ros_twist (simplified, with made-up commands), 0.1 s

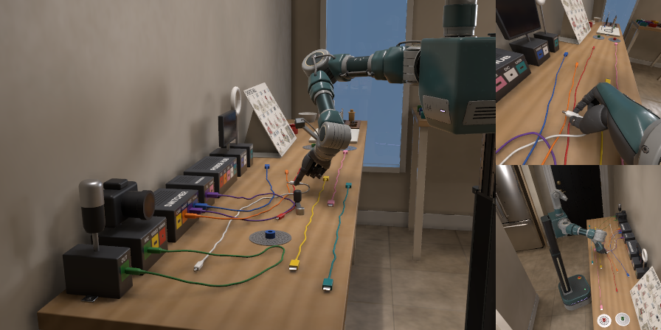R 377 -297 39, 49 -18 -85, -35 -94 0, 1, tips 17 35 125, 16 56 126, 7 45 62, -10 43 56, -22 42 51. Base. Camera 708 1234 454, -11 -97 -23, -99 12 -2

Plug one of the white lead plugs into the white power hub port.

twist: {linear: {x: -0.003, y: -0.002, z: -0.039}, angular: {x: 0.00, y: 0.00, z: 0.00}}
gripper: {position: 0.000}
thumb: {thumb_x: 0.000, thumb_y: 0.000, thumb_z: 0.000}
index: {index_x: 0.000, index_y: 0.000, index_z: 0.000}
middle: {middle_x: 0.000, middle_y: 0.000, middle_z: 0.000}
ring: {ring_x: 0.000, ring_y: 0.000, ring_z: 0.000}
little: {little_x: 0.000, little_y: 0.000, little_z: 0.000}
cmd_vel: {linear: {x: 0.000, y: 0.000}, angular: {z: 0.00}}
